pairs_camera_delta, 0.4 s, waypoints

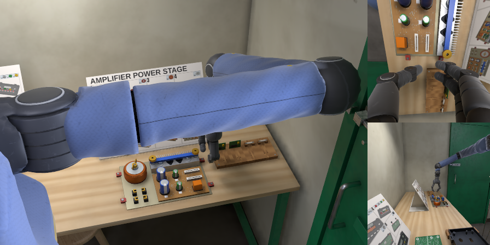R 87 101 1548, -2 70 71, -21 -70 68, 29, tips 0 -26 176, 15 25 178, -15 25 178. Base. Camera 1180, -1 -76 -65

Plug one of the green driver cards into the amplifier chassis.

position x=+37 y=-48 z=+64 rotation rx=-1.2 ry=-0.6 rz=-0.8 grip=+1 thumb thumb_x=+0 thumb_y=+0 thumb_z=+0 index index_x=+0 index_y=+1 index_z=+0 middle middle_x=+0 middle_y=+0 middle_z=+0 | base forward=+0 left=+0 turn_left=+0.0
